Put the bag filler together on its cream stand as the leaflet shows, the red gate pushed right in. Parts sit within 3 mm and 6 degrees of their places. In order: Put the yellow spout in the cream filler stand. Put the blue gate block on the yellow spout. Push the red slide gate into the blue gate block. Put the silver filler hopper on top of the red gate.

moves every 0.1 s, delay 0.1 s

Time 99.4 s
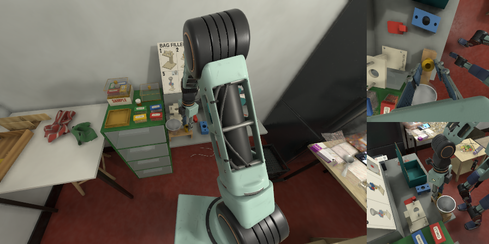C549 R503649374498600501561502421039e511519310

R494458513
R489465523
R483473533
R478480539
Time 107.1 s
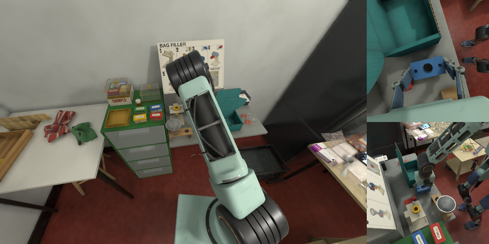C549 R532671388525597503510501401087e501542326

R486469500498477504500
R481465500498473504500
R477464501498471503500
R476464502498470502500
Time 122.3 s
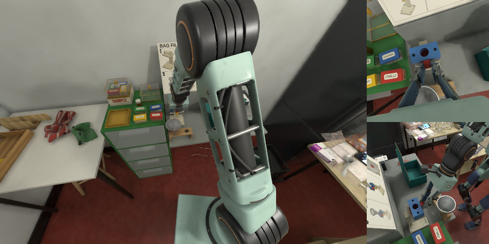C549 R488639396491587549599501516019e509515304

hold
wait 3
R500500500
hold
hold
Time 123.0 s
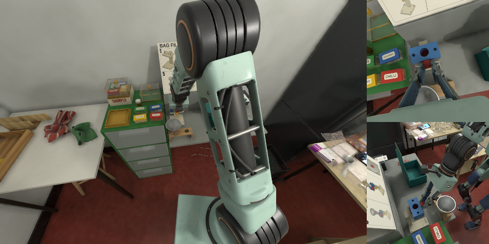C549 R488639396491587549599501516019e509515303

hold
R500500500500500500514
hold
hold
hold
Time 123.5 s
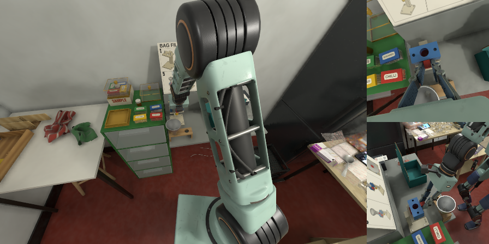C549 R488639396491587549599501516028e509515303

hold
R500496498
R500492494500500500532
R499489487495500500500
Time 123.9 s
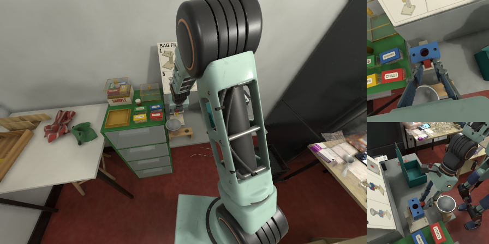C549 R488638395491587549599501516033e509515302

R498488481488500499540
R496491476484500497540
R493496470482499497540
R491502469481499497540
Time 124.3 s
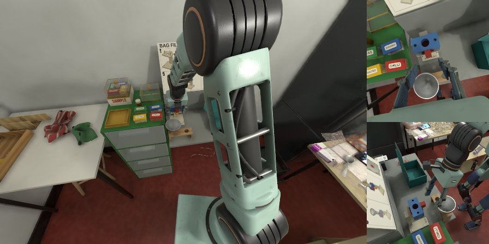C549 R486634384494595530599501516081e512512299

R492505471481500497529
R493509475483500497500
R494511481486500498500
R496511489491500499500
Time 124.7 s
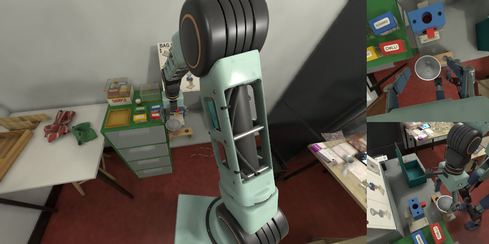C549 R483636374497600508599501516110e510514302

R498509495495500499500
R500505498
R500502500499500500500
hold
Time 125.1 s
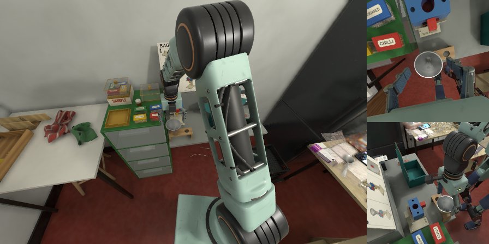C549 R483639372498600501599501516110e509517306

hold
hold
R501503499
R501508499
R501513499499500500500
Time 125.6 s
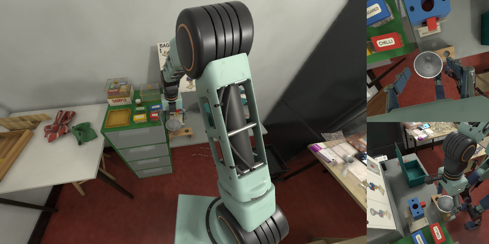C549 R483640372498600501599501516110e509517306

R500515499
R500512500
R500508499
hold
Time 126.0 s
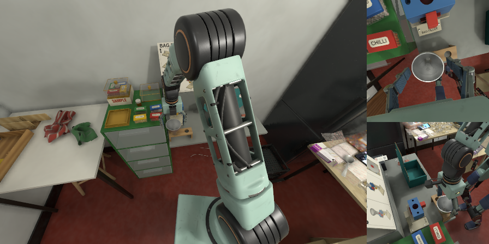C549 R483646371498600500599502516110e508519309

R500501500
hold
R500500500500500500471
hold
R500501500
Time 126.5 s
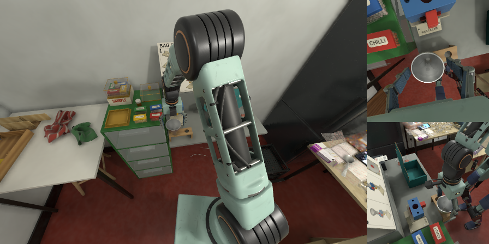C549 R483646371498600500599502516109e508520309

hold
hold
hold
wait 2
R500494500
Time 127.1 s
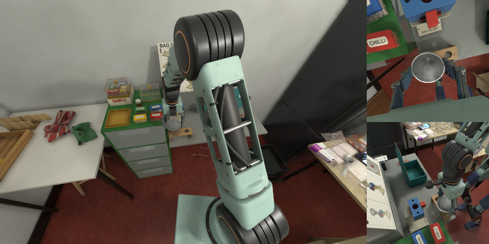C549 R483646371498600500599502516089e507520309

R500485500
R500470501
R500459503
R501453513
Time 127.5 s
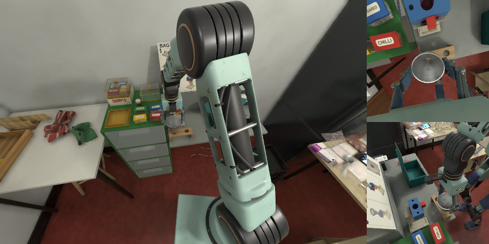C549 R483637371498600500599502516089e509517306

R502454523
R503458533
R503464540
R503474546
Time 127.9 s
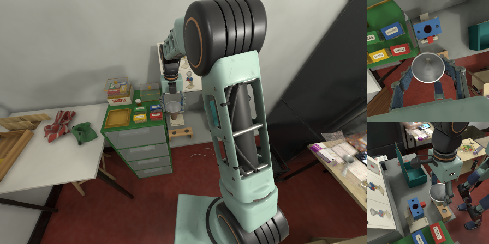C549 R484616385498600500599502516089e511517307

R504483550
R504493547
R503502538
R502507525
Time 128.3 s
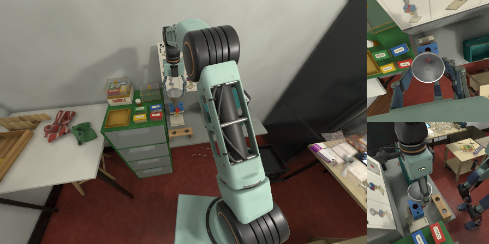C549 R486611402498600499599502516089e511527318

R501508513
R500505505
hold
R500500501
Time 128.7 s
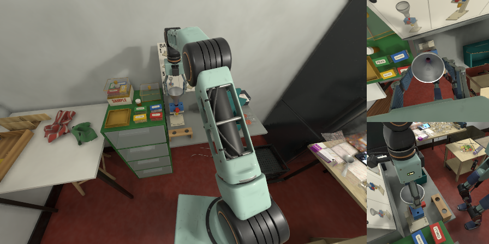C549 R486614408498600500599502516089e511533324

hold
hold
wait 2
R500502499
R500504499
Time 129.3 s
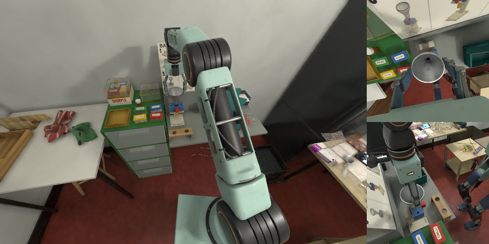C549 R486614408498600500599502516089e511533324

R500505499
R500505499
R500504500
R500504500
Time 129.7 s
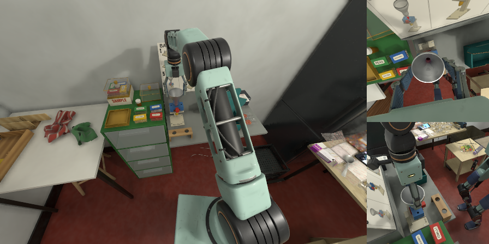C549 R486616407498600500599502516089e510533324

R500505500
R500505500
R500505500
R500505500
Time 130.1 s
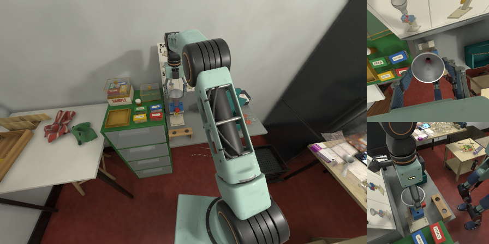C549 R486618407498600500599502516089e510534324

R500504500
R500504500
R500504500
R500505500
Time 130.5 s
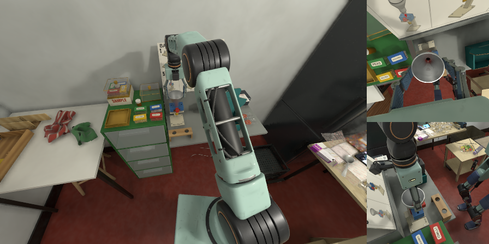C549 R486620408498600500599502516089e510534325

hold
R500500500
hold
hold
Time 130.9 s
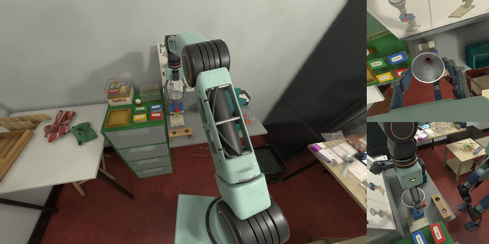C549 R486620407498600500599502516089e510534324

hold
hold
hold
R500500500500500500516
hold
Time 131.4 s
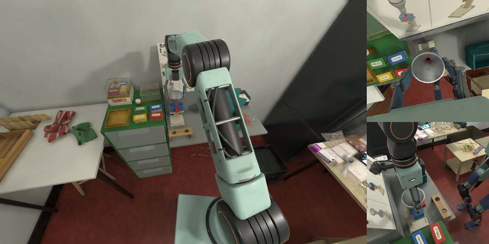C549 R486620407498600500599502516091e510534324

hold
R500500500
R500498500
R500494500
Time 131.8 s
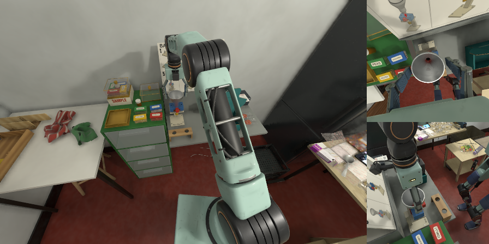C549 R486620407498600500599502516105e510534324

R500486499500500500504
R501477497
R502471492500500500513
R503469481
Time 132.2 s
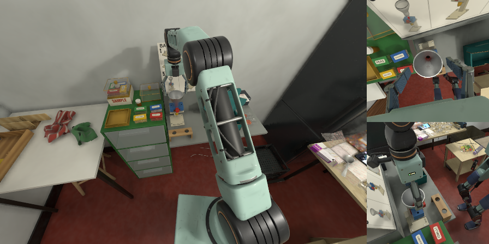C549 R486611406498600501599502516114e511531322

R504471471500500500516
R506476463
R507482462500500499510
R506487466
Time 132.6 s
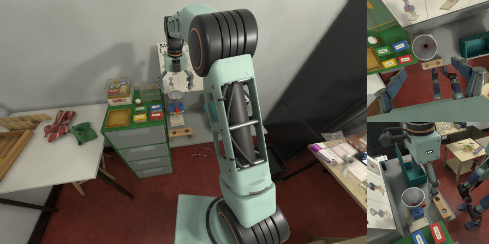C549 R489601391498600502599501516135e514516308

R504491474499500500503
R503495483
R501497490
R500499496
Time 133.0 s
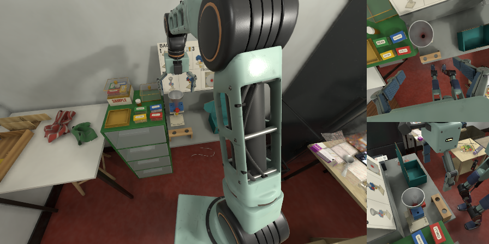C549 R490598383498600501599501516138e516511300

hold
hold
hold
hold
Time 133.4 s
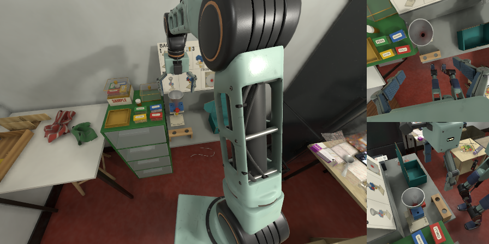C549 R490598383498600501599501516138e516511300

hold
hold
hold
hold
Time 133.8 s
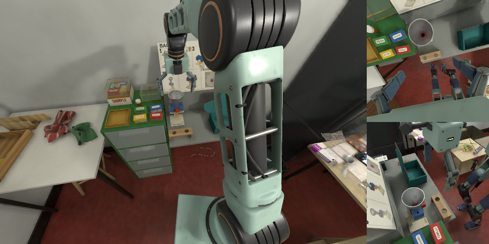C549 R490598383498600501599501516138e516511300

hold
hold
hold
hold
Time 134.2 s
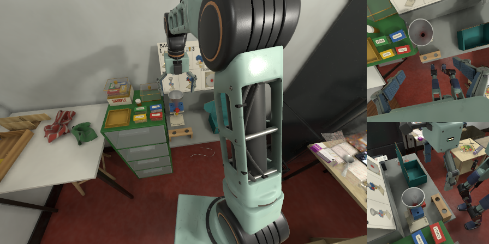C549 R490598383498600501599501516138e516511300

done
